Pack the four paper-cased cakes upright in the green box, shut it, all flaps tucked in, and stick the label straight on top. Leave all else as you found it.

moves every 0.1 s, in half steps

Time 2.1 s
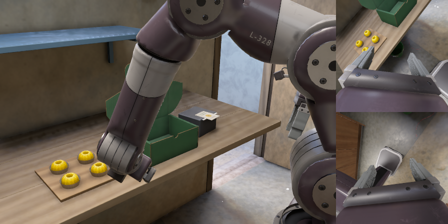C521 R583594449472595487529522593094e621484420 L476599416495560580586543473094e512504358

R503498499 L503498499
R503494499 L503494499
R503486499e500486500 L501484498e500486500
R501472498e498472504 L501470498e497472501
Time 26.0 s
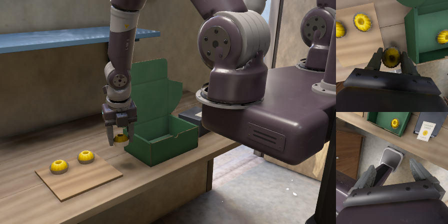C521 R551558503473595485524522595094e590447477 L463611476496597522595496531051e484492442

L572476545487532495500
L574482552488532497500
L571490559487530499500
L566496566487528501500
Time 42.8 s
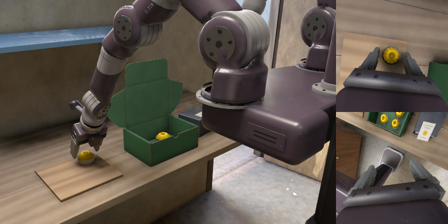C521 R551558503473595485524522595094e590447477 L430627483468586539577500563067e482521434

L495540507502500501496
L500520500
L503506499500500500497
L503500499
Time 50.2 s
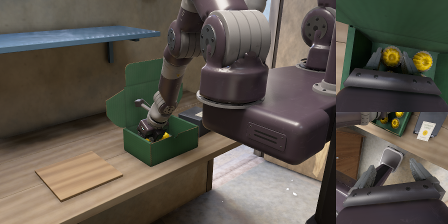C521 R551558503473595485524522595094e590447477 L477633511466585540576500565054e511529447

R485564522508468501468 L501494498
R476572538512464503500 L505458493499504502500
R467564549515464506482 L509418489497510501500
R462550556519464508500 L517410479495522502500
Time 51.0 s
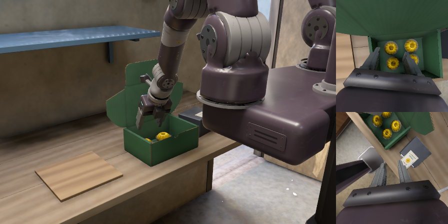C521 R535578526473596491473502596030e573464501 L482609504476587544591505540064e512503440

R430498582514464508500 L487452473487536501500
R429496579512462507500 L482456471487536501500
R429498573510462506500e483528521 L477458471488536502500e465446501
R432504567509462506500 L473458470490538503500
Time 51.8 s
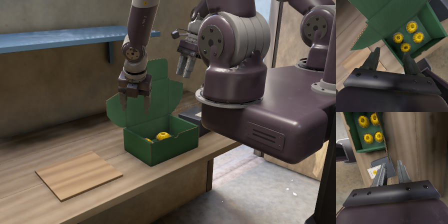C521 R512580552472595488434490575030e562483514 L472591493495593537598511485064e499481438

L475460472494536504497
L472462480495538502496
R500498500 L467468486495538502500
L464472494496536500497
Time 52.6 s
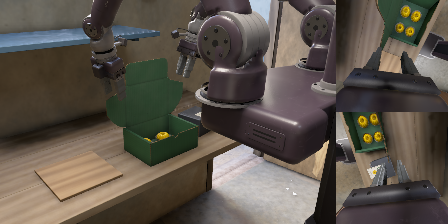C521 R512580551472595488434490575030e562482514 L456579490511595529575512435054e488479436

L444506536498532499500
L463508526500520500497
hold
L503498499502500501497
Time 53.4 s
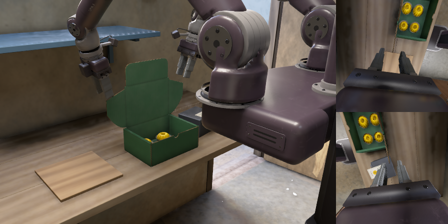C521 R512580551472595488434490575030e562482514 L448580495516595526564510424042e481487441

hold
L503498497500498500497
L503498497
L503498499500500500497
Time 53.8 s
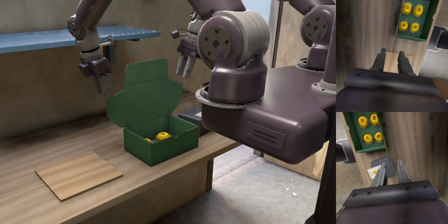C521 R512580551472595488434490575030e562482514 L448580495516595526565510424036e482486441

hold
R496508494498498499497 L504510502498500499493
R490530483493498495500 L507534505495500496500
R486546477490500492489 L512550507492500493492
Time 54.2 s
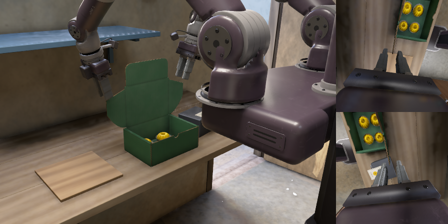C521 R511583550473595486434493575027e560485515 L449583496517595525565508424026e481489442

R486550481492500493500 L512552507490498492500
R492540488493500495500 L510540506493498495500
R497526490495500496500 L509526504497500497500
R500514494 L509512499
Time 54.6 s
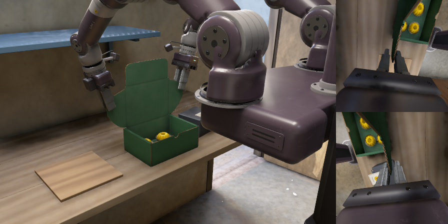C521 R508592547478596481434500575018e556493516 L451593498522596519565500424018e479497446

L505504498
L503500499500500500500
hold
R500498500500500500482 L501498498500500500482
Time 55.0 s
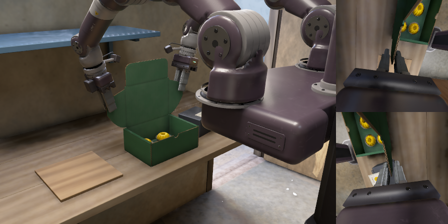C521 R508593547478596481434500575018e556494516 L451594498522596519565500424018e479498447

hold
hold
hold
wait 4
R503496497 L503496499
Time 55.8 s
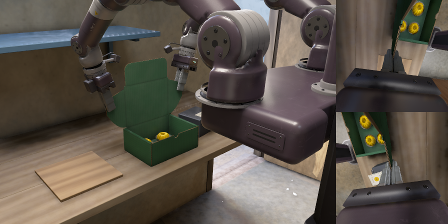C521 R508593547478596481433500575006e556494516 L451594498522596519565500424006e479498447

hold
hold
hold
R506498491499516502500 L507496494500486500500
R510498485499530502500 L513496490501470498500
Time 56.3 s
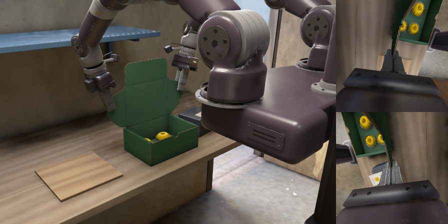C521 R508593547477596481437500578006e556492516 L451593498521596520568500427006e479497446

R512496481499534502500 L518496488503466499500
R510496480499534502500 L518498488503466499500
R508496481499536502500 L517498490501466498500
R508498481497536501500 L519500490501466498500
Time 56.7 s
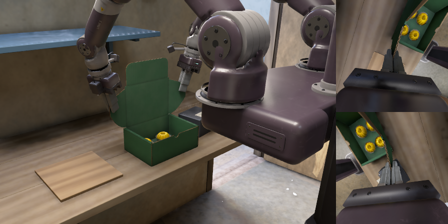C521 R511593543472595488459499591006e558487513 L454593495516595527585500447006e482492443

R506498481497536501500 L520500493503466499500
R504498480499536502500 L520498493503466499500
R504498480499534502500 L520496493503466499500
R503498477499534502500 L521498496503464499500
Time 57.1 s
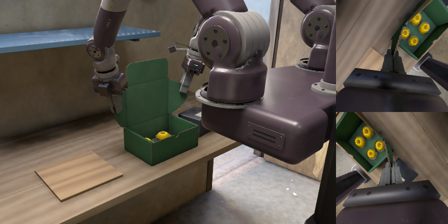C521 R512593540469595496485500599006e559483510 L458593494509594532596501471006e485487441

R502498479499534502500 L520498498503464499500
R500498478500534500500 L520498498503466499500
R499500480500534500500 L520498499503468499500
R498500480499534502500 L519498501503468499500
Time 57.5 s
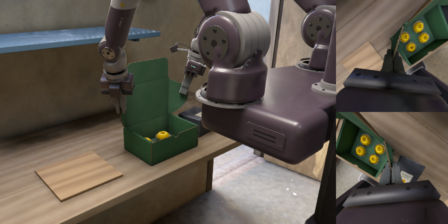C521 R512592536468595504512500599006e558480506 L461593493501594535600500497006e490484441

R498498480499534502500 L521498502504466502500
R496498479500534500500 L521498502504466502500
R496498479501534503500 L519498501502466501500
R493500480501534503500 L518498503502466501500
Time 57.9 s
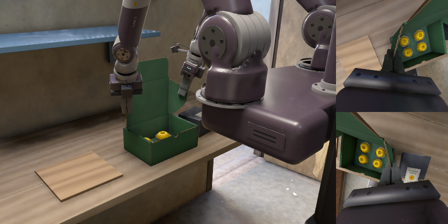C521 R511593532469594513538500592006e556478501 L465593494491593536597500523006e494482441

R492498482501534503500 L517498505504466502500
R492498482502534501500 L517498507504466502500
R490500483502534501500 L519498508502466501500
R490500483501534503500 L519500508502466501500
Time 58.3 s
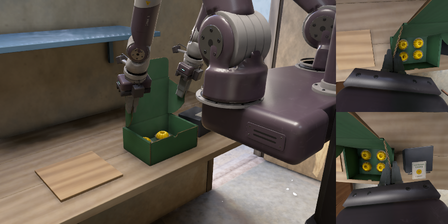C521 R509593529473594522561499579006e551476497 L468593495481592534588500548006e499480444

R492502482503534503500 L519502508503466503500
R495504481505532504500 L519500506505466504500
R500508478509528510500e489512474 L522504500509470506500e513502510
R507518473511522515500 L524512495514474508500
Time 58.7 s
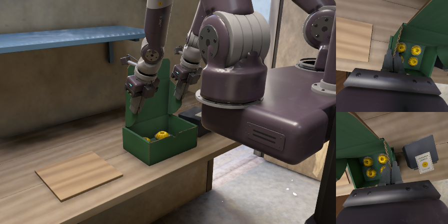C521 R508594525475592532579500562006e548477492 L472594496471590532573500568006e504480448

R517536464504510512500 L528526485517484511500
R529550460498498506500 L531538472515496510500
R534560469503490503500 L528554464507508505500
R525558482512486507500 L521560463496514498500
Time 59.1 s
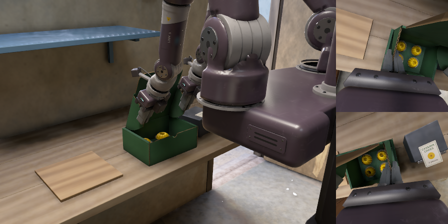C521 R513602518469588536579503561006e549485488 L478603491464584540571497571006e510490443

R514538493510490506500 L514540477495510496500
L506516490497504497500
hold
hold
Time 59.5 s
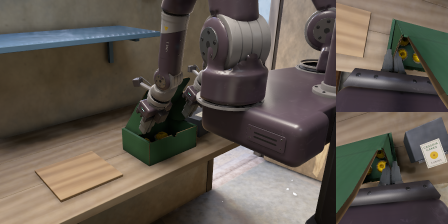C521 R515607518465585539577502564006e553491485 L479608488467585540574497567006e510494441

hold
R501500498498500499516
hold
hold
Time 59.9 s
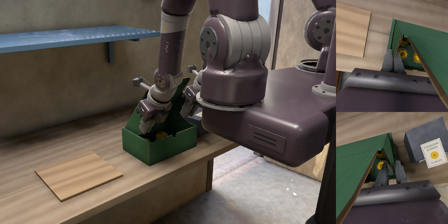C521 R514607518465586538577503564022e554491485 L479608488467585540574497567006e509494441

hold
R504492495
R519462484503498499500e528470479
R532436474505494498500e556450462
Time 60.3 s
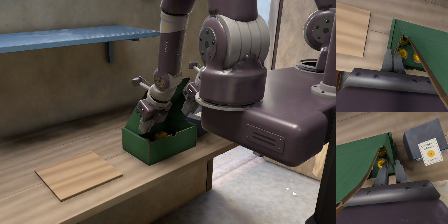C521 R517602515465585539576501565022e556488483 L479608488467586540574497567006e510494441

R536446486510482497500
R529472509514472497503
R524486525516468498500
R522488526517466500506
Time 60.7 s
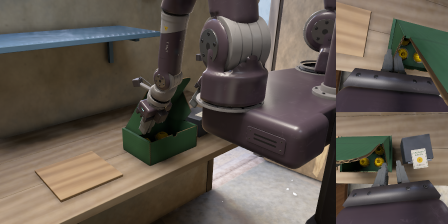C521 R523596518458582540561493579031e567483481 L479608488467586539574497567006e509494441

R519490523516466504500
R516492519513466505507
R510494517511466509500e510504545 Le501502498
R505498513510466513509
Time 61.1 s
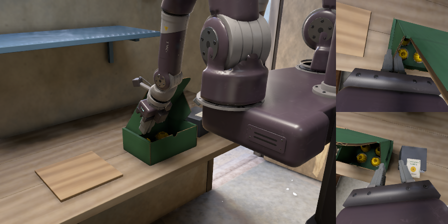C521 R526594522444575535539487591047e572484487 L479608488467586539574498567006e509494441

R502500512508466516500
R500500511508466518508
R499500508507468520500
R498500506506468522507
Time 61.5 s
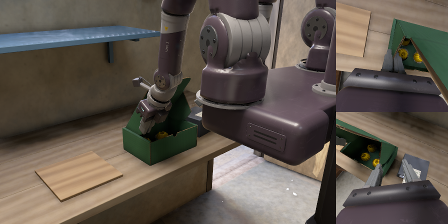C521 R526595525429566525520486597055e576489497 L479608488467586539574498567006e510494441

R497500503506468522500
R497500503506470522507e514536555 Le501502498
R495502502506470522500
R493502501508470523505
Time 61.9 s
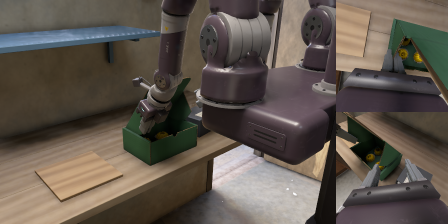C521 R524596526414551507497482598074e580497509 L480608488467586539574498567006e510494440

R494500500508470523500
R494500500511470522505
R494500498511470520500
R494500500511470520504
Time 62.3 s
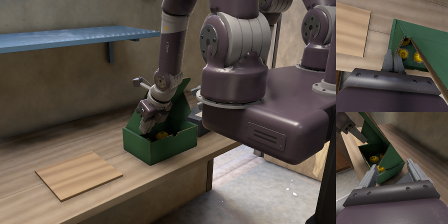C521 R523596526408537490478472594083e583506515 L480608488467586539574498567006e510494440

R493500497512470518500
R491500496513470516504
R491500496515468515500
R491500496516470513500
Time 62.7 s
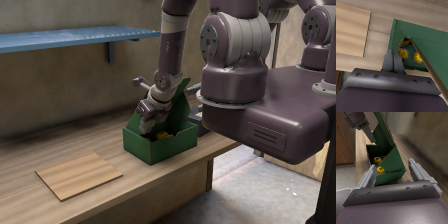C521 R521597526409528471461459583087e583514520 L480608488467586539574498567006e510494440

R491500494516470513500
R491500494519470512507
R493500497519468512500
R493500497515470510500
